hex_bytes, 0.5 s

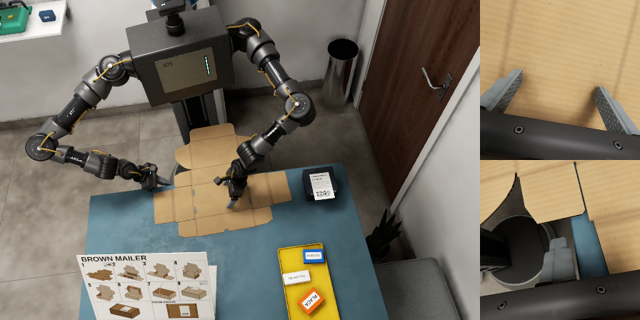R -419 1500 847, 63 77 10, 16 -1 -99, 0. L -155 1472 769, -37 93 -6, -15 0 99, 96. Base. Camera 1489, -6 84 53, 100 7 0

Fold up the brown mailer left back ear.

84680D835800800800FF7800800800800800800200800800800
